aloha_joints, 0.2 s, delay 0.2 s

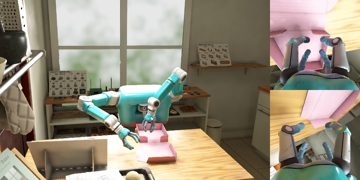R joints 88 67 -85 93 126 -33 -38, 591 -171 107, 35 68 -64, 28 57 77, 73, tips 0 -43 123, 43 0 123, 0 43 123, -43 0 123. L joints 143 24 -120 106 -33 37 21, 364 -33 101, 0 -18 -98, 68 -72 13, 41, tips 0 27 123, 27 0 123, 0 -27 123, -27 0 123. Torso joints 309. Base. Camera 2077 -434 891, -95 17 -27, 17 99 2
[2.495, 0.424, -2.103, 1.844, -0.581, 0.651, 0.366, 0.33, 0.000, 0.027, 0.123, 0.027, 0.000, 0.123, 0.000, -0.027, 0.123, -0.027, 0.000, 0.123, 1.532, 1.171, -1.477, 1.623, 2.198, -0.571, -0.657, 0.58, 0.000, -0.043, 0.123, 0.043, 0.000, 0.123, 0.000, 0.043, 0.123, -0.043, 0.000, 0.123, 0.309, 0.000, 0.000, 0.000]

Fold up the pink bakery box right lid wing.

[2.571, 0.230, -2.012, 1.764, -0.525, 0.667, 0.505, 0.33, 0.000, 0.027, 0.123, 0.027, 0.000, 0.123, 0.000, -0.028, 0.123, -0.027, 0.000, 0.123, 1.535, 1.169, -1.480, 1.623, 2.196, -0.570, -0.653, 0.58, 0.000, -0.043, 0.123, 0.044, 0.000, 0.124, 0.000, 0.043, 0.123, -0.043, 0.000, 0.123, 0.308, 0.000, 0.000, 0.000]
